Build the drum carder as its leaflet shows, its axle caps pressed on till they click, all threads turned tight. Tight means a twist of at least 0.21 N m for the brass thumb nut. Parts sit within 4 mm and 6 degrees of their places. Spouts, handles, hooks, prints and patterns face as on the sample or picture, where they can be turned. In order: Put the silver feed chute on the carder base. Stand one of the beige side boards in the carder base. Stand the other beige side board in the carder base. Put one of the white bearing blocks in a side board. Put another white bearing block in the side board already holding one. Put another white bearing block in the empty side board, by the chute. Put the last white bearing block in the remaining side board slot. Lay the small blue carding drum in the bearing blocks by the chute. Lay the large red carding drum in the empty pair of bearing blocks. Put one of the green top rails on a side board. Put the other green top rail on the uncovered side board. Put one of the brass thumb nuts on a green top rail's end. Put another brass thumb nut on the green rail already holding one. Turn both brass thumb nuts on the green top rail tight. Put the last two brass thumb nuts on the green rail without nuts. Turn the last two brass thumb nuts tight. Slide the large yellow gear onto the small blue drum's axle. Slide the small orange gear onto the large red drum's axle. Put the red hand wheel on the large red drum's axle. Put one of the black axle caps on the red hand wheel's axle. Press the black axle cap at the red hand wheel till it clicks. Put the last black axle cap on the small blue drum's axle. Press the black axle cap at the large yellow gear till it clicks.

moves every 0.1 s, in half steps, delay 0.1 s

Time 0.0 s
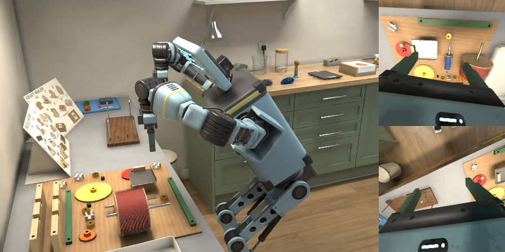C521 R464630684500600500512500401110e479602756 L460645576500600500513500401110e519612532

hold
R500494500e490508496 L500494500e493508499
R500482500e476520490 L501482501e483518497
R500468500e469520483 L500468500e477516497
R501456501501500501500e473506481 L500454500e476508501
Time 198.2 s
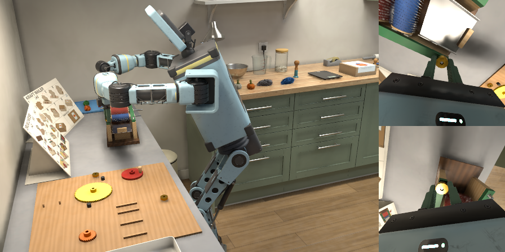C521 R368669791500600500588500547029e438612826 L387670714500600500529501404027e421615644

R500500500499606501500 L500502500500606500500
R500500500499604501500 L500502500500606500500
R500500500499604501500 L500502500499606501500
R500500500500606500500 L500502500499606501500
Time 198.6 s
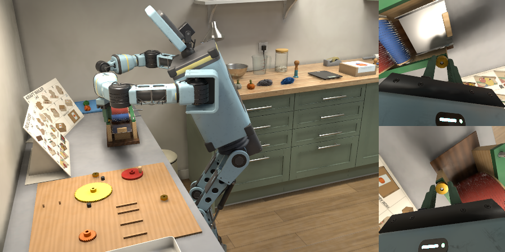C521 R368669791500600500593500463029e438611826 L387670714500600501444500417027e421615644

R500500500500600500500e503492500 L500502500499598499500
R500500500500562500500 L500502500499562499500
R500500500500524500500 L500502500500524500500
hold
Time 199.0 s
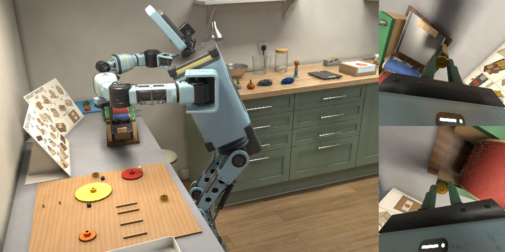C521 R368669791500600500572500431029e438610826 L387670714500600501418500443027e421615644

hold
R500500500500494500510 L500502500500496500510
R500498500500484500508 L500502500500484500500
R500500500500452500500 L500500500500450500500
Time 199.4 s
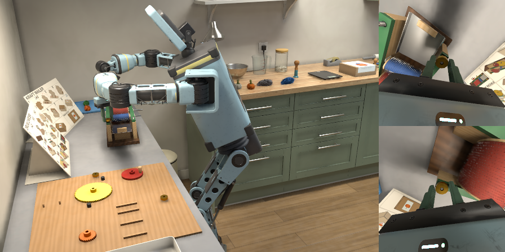C521 R368669791500600500578500438037e438610826 L387670714500600500423500436037e421615644

R499500499500416500500 L499498501500414500500
R500500500500398500500 L499500501500398500500
R500500500500394500500 L500500500500396500500
R500500500500394500500 L500500500500394500500
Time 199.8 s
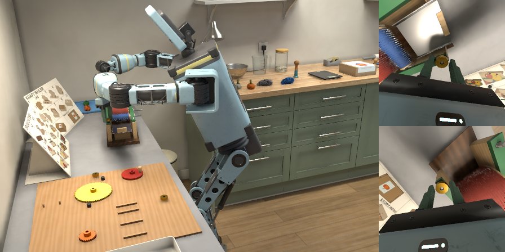C521 R368669791500600500600500497037e438611826 L387670714500600500477500403037e421615645

R500500500500394500500 L500500500500394503500
R500500500500396500500 L500500500500394503500e500492500
R500500500500396500500 L501500499500394500500
R500500500500394500500 L500500500501394499500
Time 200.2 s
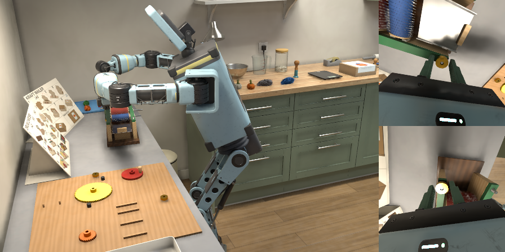C521 R368669791500600500566501575037e438612826 L387670714500600500560500420037e421614645

R501502499500394500500e501494501 L500500500500394500500
R501500499500394500500 L500500500501396501500
R500498500500394500500 L500500500501396501500
R500500500500394500500 L500500500500394500500
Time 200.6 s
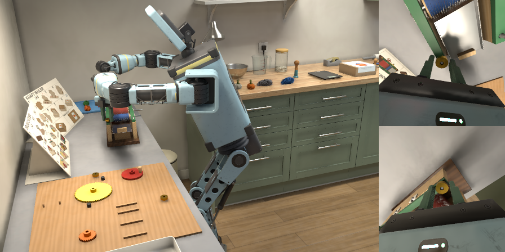C521 R369669790500600500494500600037e438611826 L387670714500600500599500485037e421615645

R500502500501394499500 L500500500500394500500
R501500501501394499500 L500500500500394500500
R500500500500396500500 L500500500500394500500
R500500500500396500500 L500500500500394500500e500494500
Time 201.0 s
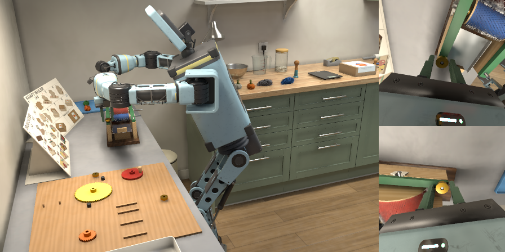C521 R369669790500600500433500574037e438612826 L387670714500600500586500551037e421615645

R499500501500394500500 L500500500501394501500
R500500503500394500500 L500500500501394501500
R501500501500394500500e503496503 L500500500500396500500
R500500500500394500500 L500500500500396500500
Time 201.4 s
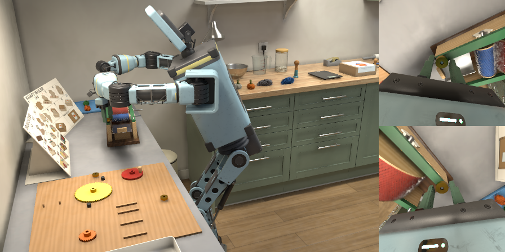C521 R369669791499600500400499505037e438613826 L387670714500600501525499597037e421614645

R499500499500394500500 L500500500500394500500
R500504500501396499500 L500502500500394500500
R500500500501396499500 L500500500500394500500
R500498500500394500500 L500498500500394500500
